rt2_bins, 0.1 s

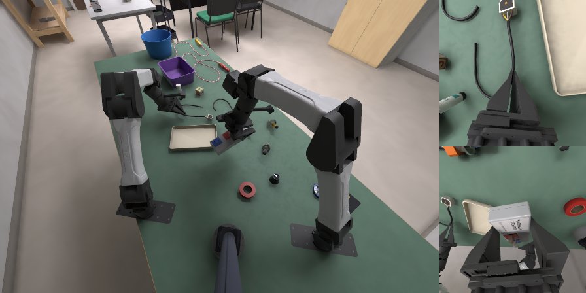R 366 11 918, -8 27 -96, -73 -67 -13, 60. L 522 290 833, 18 -44 -88, -94 19 -29, 4. Camera -87 12 1436, 59 10 -81, 16 -99 0

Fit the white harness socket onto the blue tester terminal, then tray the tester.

0 128 128 128 128 128 128 86 128 129 125 128 128 128 255
